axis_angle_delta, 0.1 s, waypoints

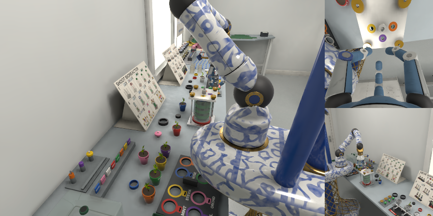R 234 -305 253, 0 0 -100, -45 -89 -1, 37, tips 0 -26 146, 23 13 147, -23 13 147. Base. Camera 60 607 602, 40 -78 -48, -89 -45 -2

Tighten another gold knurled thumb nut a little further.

position: 0.7 -5.6 -0.8; rotation: -0.01 -0.01 1.00 30.6; gripper: 3.8; thumb: 0.0 0.0 0.0; index: 0.0 0.0 0.0; middle: -0.1 0.1 -0.1
base: 0.0 0.1 0.0
